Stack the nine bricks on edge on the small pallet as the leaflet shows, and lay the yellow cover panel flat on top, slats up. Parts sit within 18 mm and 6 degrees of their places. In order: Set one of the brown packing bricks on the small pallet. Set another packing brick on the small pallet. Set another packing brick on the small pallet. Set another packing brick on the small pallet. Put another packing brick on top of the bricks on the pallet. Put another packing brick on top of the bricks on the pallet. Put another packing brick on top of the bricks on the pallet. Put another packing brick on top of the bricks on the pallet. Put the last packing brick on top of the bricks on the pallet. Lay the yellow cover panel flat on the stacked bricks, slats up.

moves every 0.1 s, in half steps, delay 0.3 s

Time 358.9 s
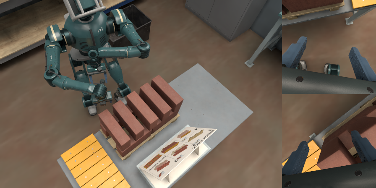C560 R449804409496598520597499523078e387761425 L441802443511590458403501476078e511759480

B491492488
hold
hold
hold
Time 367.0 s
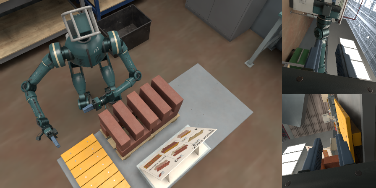C560 R376867358563500423500600500025e304854464 L409864422417500444500400500026e501874512

R521540467500502500500
R521526471
R521512473
R521502473
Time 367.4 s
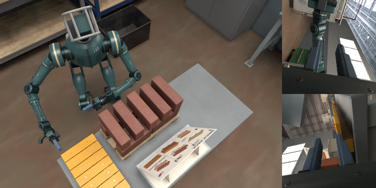C560 R379874353563500423500600500025e311857461 L409864422417500444500400500026e501874512

R521500475
R513500484
hold
hold
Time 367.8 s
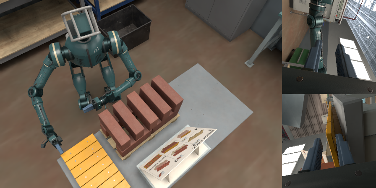C560 R383878347563500422500600500025e318858456 L409864422417500444500400500026e501874512

hold
R500500500500500500494
R500500496
R508500488
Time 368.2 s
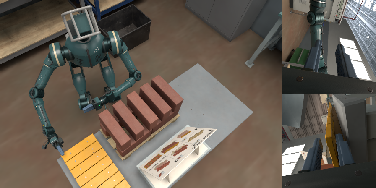C560 R385878345563500422500600500025e320858454 L409864422417500444500400500026e501874512

R515500481e521490481
R517500481e523488479
R513500484
R508500492
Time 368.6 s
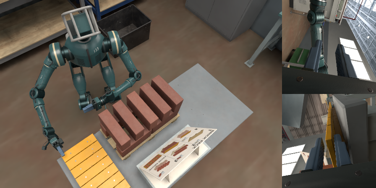C560 R386877344563500422500600500019e321858453 L409864422417500444500400500026e501875512

hold
hold
R498500500500500500480
hold
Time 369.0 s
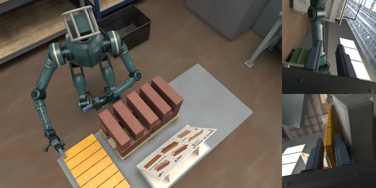C560 R388878341563500422500600500019e325856450 L409864422417500444500400500026e501874512

hold
hold
R498494502 L500500498
R485496515 L507502486
R469496535 L511502472
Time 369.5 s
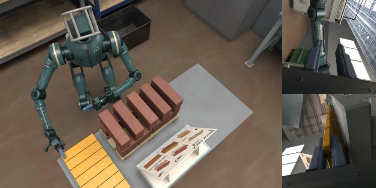C560 R388878341563501422499600500010e325856450 L409864422417500444500400500026e501875512

R454496554 L511502468
R445496568 L511502468498500500500
R441496576 L509502480
R439496578
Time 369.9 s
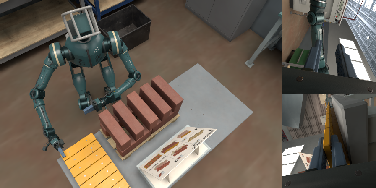C560 R385878344562501422499600501010e321857453 L411864419417500444500400500026e499875511

R439496580
R437496580
R437496580
R437496580
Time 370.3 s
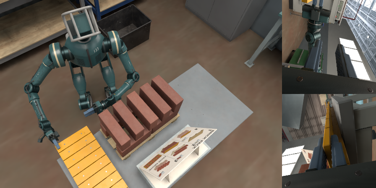C560 R373878358562501421498600501010e306859466 L412865415417500444500400500026e497875510

R439496580e446460564
R439498578500498496500e450452562
R439498576e456446556
R441498574
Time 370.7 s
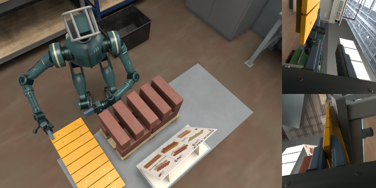C560 R360878375562501422498600500010e293855482 L412865415417500444500400500026e497875510

R441498574e470456563
R439496576e475464571
R437498580
R437496578e491480582
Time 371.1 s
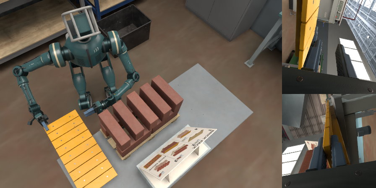C560 R347878390562501422498600500010e284845495 L412864415417500444500400500026e497875510

R435498578e501494590
R435498576e509504594
R437500574e519516595
R441496568e527524593
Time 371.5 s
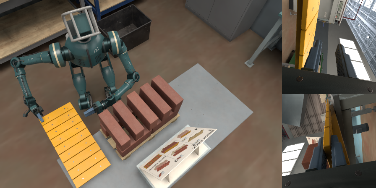C560 R335878406563501423498600500010e280838510 L412865415417500444500400500026e497876510

R450498558e529526579
R460500547e530528563
R473496533e524522545
R481496521e517514529
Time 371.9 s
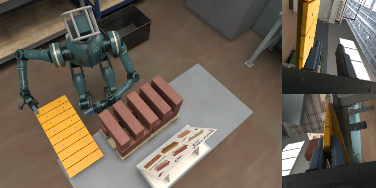C560 R322877422564502423498600501010e283839529 L412864415417500444500400500026e497875510

R490496512
R496498504
hold
R500498500498502494500
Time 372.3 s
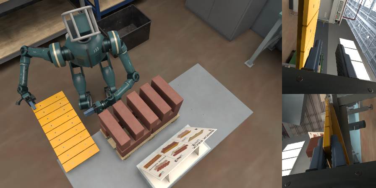C560 R316877430563501423498600501010e287842539 L412865415417500444500400500026e497875510

hold
hold
R500496500498504494500
hold
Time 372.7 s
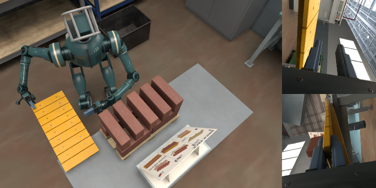C560 R316878430563501423499600500010e287842539 L412865415417500444500400500026e497875510

R498496498 L496514498
R498496498 L488542494500498500500
L480562491500496500500
L474564487500496500500
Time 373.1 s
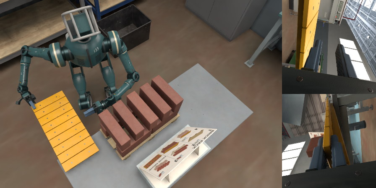C560 R316878430563501422499600500010e288843539 L412865415417500444500400500026e496876510

L473550483500496500500
L469526479
L467508475
L465500475
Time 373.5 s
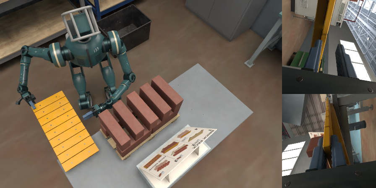C560 R316878430563501423499600500010e287843539 L407878413419500442500400500026e486881511

L465500475
L467500475
L473500479
hold
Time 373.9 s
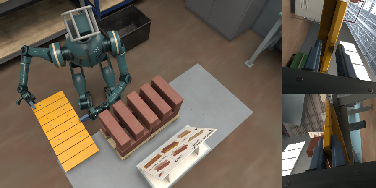C560 R316878430563501423499600500010e287843539 L400879408419500442500400500026e480881508

hold
hold
hold
L500500500500500500474
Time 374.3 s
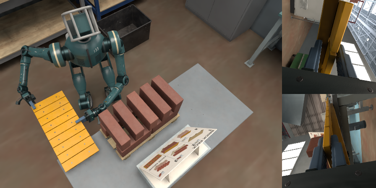C560 R316878430563501423499600500010e287843539 L396879405419500441500400500026e475880504

hold
hold
R500496500498504492500
L500504500
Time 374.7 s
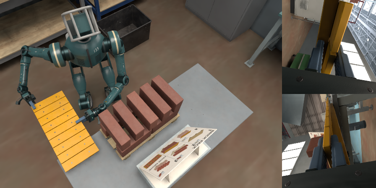C560 R316878430563501423499600500010e287843539 L396879405419500441500400500016e475880504

hold
R498492498 L500500500
R498484498e502500506 L500494500
R498474500498504492500e508506512 L500482500
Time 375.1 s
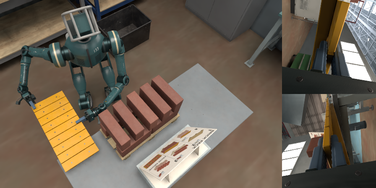C560 R316878430563501422499600500010e288843539 L396878405419500441499400501010e476879504

R500460500e515514523 L500466502
R500442500e519518525 L500444502
R500422502e523522527 L500420502
R500408502e527526531 L498406504
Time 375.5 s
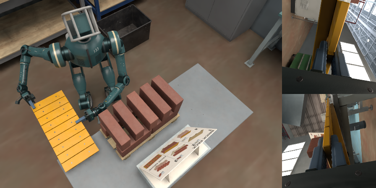C560 R316874430563503422499600503010e288841541 L396876405419501441500400498010e478878502

R500404504e523526525 L498400506e543444462
R498404504e519524517 L496398506494502500500e539438461
R500402502e514520509 L496396506e527444467
R500402502e508518500 L498398506492504502500e513456474
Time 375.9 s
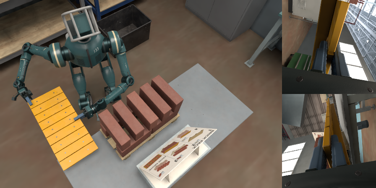C560 R316859430562503422499600502010e290841545 L396861404420501441500400498010e486871497

R500400502e502516494 L498398508e503468482
R498400500496500492500e499514486 L496396508e497470480
R498400500e495520478 L496396508e497466480
R500400500e493526470 L498396508490504504500e497460476
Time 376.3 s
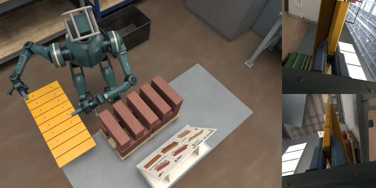C560 R316837430562502421499600502010e291841548 L396839404419501441499400499010e492857488

R502400502e491530462 L500398506e499454478
R502402498e488524450 L500398504
R504402492e482518435 L502398498
R511408478e477512419 L510406490
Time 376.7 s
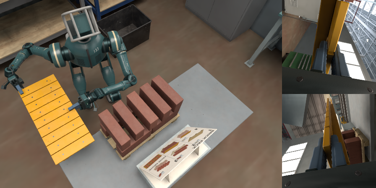C560 R316817430562502422499600502010e289842543 L396819404419501441499400499010e491849483

R519418463496496492500e473500405 L521414481492500504500
R522434445496490492500e476496387 L529432483492492504500
R523450429496480492500e479484375 L534450495494482504500
R525462417496472494500e483464375 L540466503494474504500
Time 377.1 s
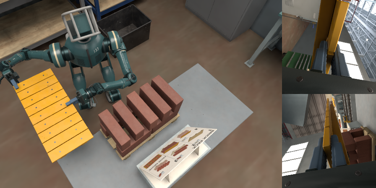C560 R318799425563501422500600501010e284843528 L399800401420501440499400500010e491837478

R531472409496470494500e488448387 L542476502494474504500
R536480405498472492500e494432398 L542482496494474504500
R540488403498474492500 L540490491494474502500
R542492403498476492500 L538494489494476502500e498510502
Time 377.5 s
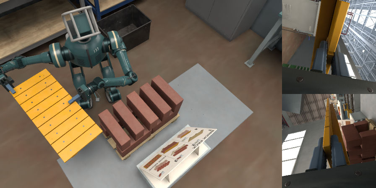C560 R322791411575501434500600500010e280840509 L406793400431500428500400500010e492835478

R544494404500478492500 L536496487494476504500e498508502
R543496408500478492500 L534498487494478504500e492510500
R541496415500482492500 L530498487494480502500e486512497
R537498429500486492500 L524500489494484502500e486510497
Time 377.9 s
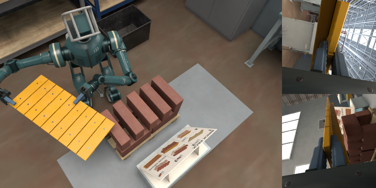C560 R331790391588500452500600500010e281824488 L415791398447500415500400500010e492838479

R528496445500490492500 L516498493494488502500e488506498
R517496465500496492500 L510496496494494502500e490502498
R507496482 Le496502500
R500496494500504492500 L500496502494502502500
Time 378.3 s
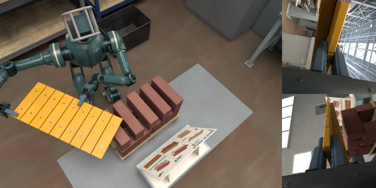C560 R339790375594500467500600500010e290806469 L421791395462500408500400500010e490839479

hold
hold
B500500502
B501497508
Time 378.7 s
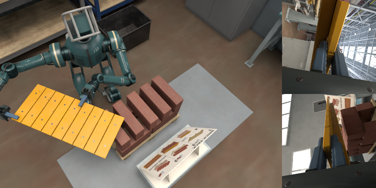C560 R341790372595501469499600500010e295802463 L422791394464500407500400500010e489839478

L498496504 B501492517
B502487526
B502484536
B503480545
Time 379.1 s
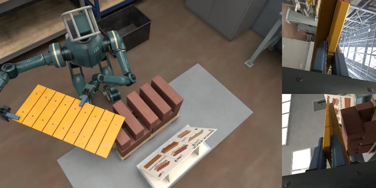C560 R342790371596501471499600500010e295802462 L423791394466500406500400500010e490839479

B504476553
B505472559
B505470566
R500494498500504492500 B506468572
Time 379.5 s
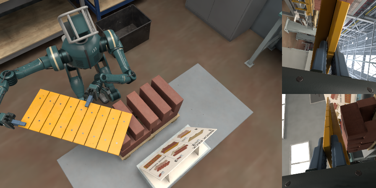C560 R355790362598501481499600500010e298802449 L433791393476500403500400500010e490839485

R500494498 B507466577
B507464580
L498496502496502502500 B507462583
L498494504 B507462585
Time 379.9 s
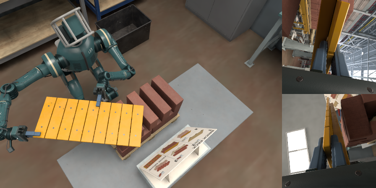C560 R384790347600501504499600499010e310802416 L453791395499499400500400501010e487840498

R500494498502504492500 B507462585
B507462584
R500494500502504492500 B507463581
R498494498 L496494502494504502500 B507464578
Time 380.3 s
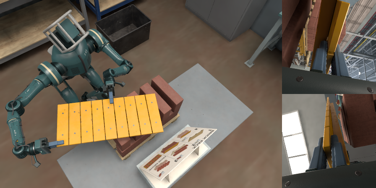C560 R414790339597501525499600499010e324802395 L471792402520500402500400500010e483840507

R500494498502504492500 B506467574
B506469570
R500494500502504492500 B505472564
B504474556
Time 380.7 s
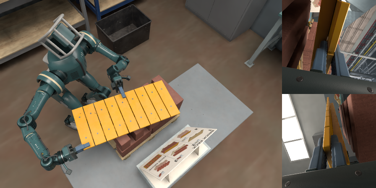C560 R451790339587501550500600499010e354802367 L490792414545500411500400500010e473840521

B503478548
B503482540
R500494498502504494500 L496494500496502502500 B502486532
B501490522
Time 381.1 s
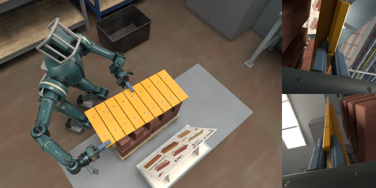C560 R475790344577501564500600499010e374802355 L500791424559500419500400501010e466840527

B501494512
L496494502
R500496500
hold
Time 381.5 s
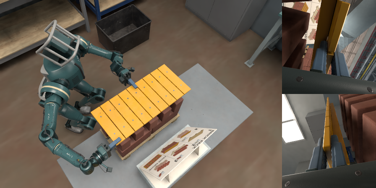C560 R484790347573501569500600498010e382802352 L504791429564500423501400500010e463839529

hold
hold
R498498500498504494500 L498498500494502502500
R498506500e500508500 L498506500e500506500
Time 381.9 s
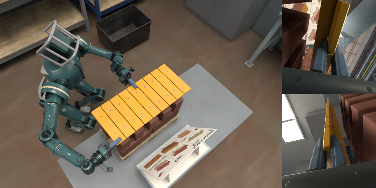C560 R485790347573501569500600498010e383802351 L504791429564500424501400500010e463839529

R500520502e502522500 L498520502e500520500
R500532502500502492500e502538498 L498530502e498534498
R500532502e502542498 L498530502e496538496
R498524500e500536496 L498520502e496528494
Re502520498 L498506502e498516494
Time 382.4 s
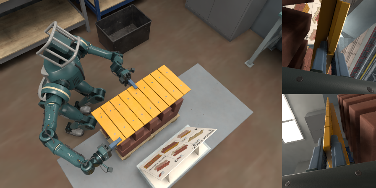C560 R485792347573502569499600498010e383803351 L504794429564500423501400501010e463841530

Le498504496
hold
R500498500
hold
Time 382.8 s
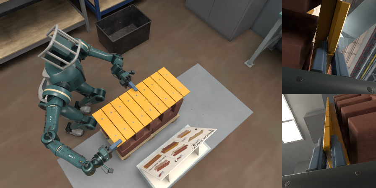C560 R485798347573502569500600498010e383809351 L505800429564500423501400501010e463847529

R498500500 L496496500
R492508496500504494500 L494502496
R490518492 L492510492494504502500
R492520494 L494512494
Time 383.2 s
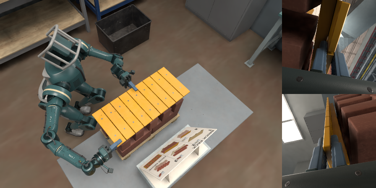C560 R485798347573502568500600498010e383810351 L504800429564500423501400501010e463847529

R496518498 L496508498
L496502500
hold
R500498500498502496500
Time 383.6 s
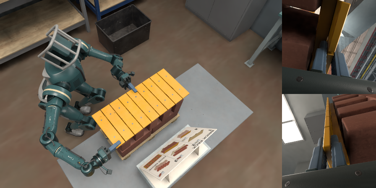C560 R483802346574500568501600499010e380812350 L504803428563500423501400500010e463849529

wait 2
R500500500 L498496500
R500504500500498502512e506488502 L498496500500500500511
hold
R500500500498500500500
hold
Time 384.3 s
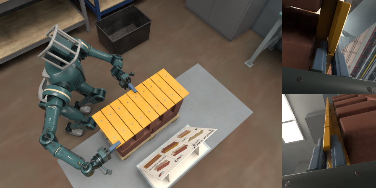C560 R483803346574500568501600499010e380811350 L504803428563500423501400500010e463849529

R498500498 L500502502
R483500485 L487502518
R467500471 L473502533
R459498460 L464502543
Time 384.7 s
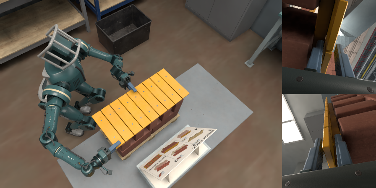C560 R483803346573501568500600498022e381810350 L503802428563500423500400500021e463849529

R457498460 L462500545
R456496458 L462500549
R450496452 L456498552
R440494444 L448496562e496506544
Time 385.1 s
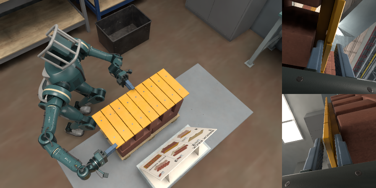C560 R477803341573501568500600498022e378811350 L498802434563500423500400501021e462852533

R436494440500500500540 L443496568500498500540e496504550
R444494446500500500540 L450496560500500500540
R459496460500500500540 L462496545502500500540
R479498479500500500540 L481500523502500500540
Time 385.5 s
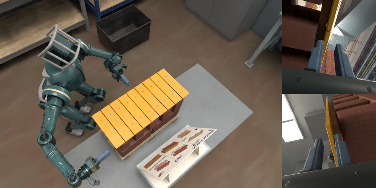C560 R467802331573501568500600498022e377812350 L489802445563500423501400501021e461854541

R492500494500498500534 L494498508500500500532
R500500500
R502500502500500500500
R500498500
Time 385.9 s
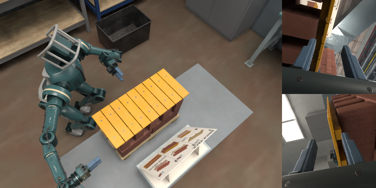C560 R457801323574501568500600498049e381811350 L481801455564500423500400500052e460855548

hold
hold
hold
hold
